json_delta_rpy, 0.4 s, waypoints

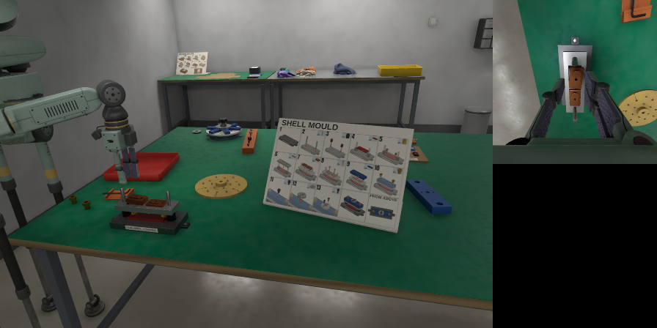R 647 -107 165, 0 -1 -100, 2 100 -1, 35. Base. Camera 1216 -896 552, -22 90 -38, 97 22 -5

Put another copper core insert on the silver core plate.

{"arm": {"position": {"x": 0.0, "y": 0.1, "z": 0.1}, "rotation": {"roll": -0.1, "pitch": 0.1, "yaw": 0.0}, "grip": 0.47}, "base": {"forward": 0.0, "left": -0.1, "turn_left": 0.0}}
